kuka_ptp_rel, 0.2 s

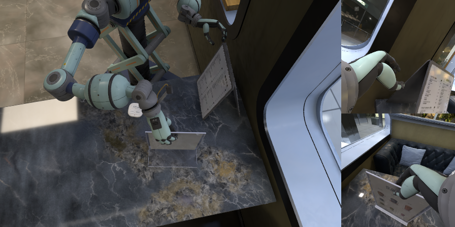R joints 82 75 -67 102 -117 76 -95, 588 -455 1055, 27 31 -91, 65 -76 -7, 0, tips 16 39 124, 22 54 125, 4 52 125, -12 51 121. L joints 17 35 -55 138 -44 -72 129, 481 81 967, 77 -57 -29, -64 -70 -33, 34, tips 15 -22 124, 21 -71 125, 4 -71 125, -12 -72 122. Torso joints 370. Camera 770 -749 1998, -23 34 -91, 83 56 0

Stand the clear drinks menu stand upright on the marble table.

R: PTP_REL {A1 0.49, A2 -6.69, A3 0.01, A4 -5.75, A5 -0.87, A6 -0.44, A7 -2.13}
L: GRIP(34.0)
